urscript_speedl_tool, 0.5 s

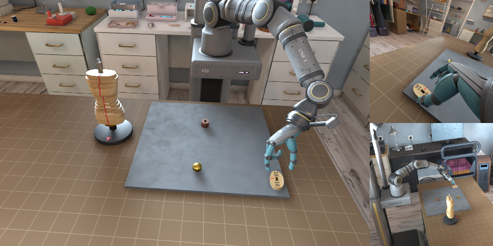R 261 490 442, 3 86 -50, -100 0 -7, 34, tips 13 7 105, 13 71 105, 5 36 62. Base. Camera 549, 1 62 79, 100 -1 0

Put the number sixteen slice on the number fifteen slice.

speedl(in_tool([-0.008, 0.000, 0.041, 0.00, 0.00, 0.00]), a=5)
rq_move(162)
set_thumb([0.000, 0.006, 0.000])
set_index([0.000, -0.007, 0.000])
set_middle([0.000, 0.000, 0.000])
set_base([0.000, -0.001, -0.001])
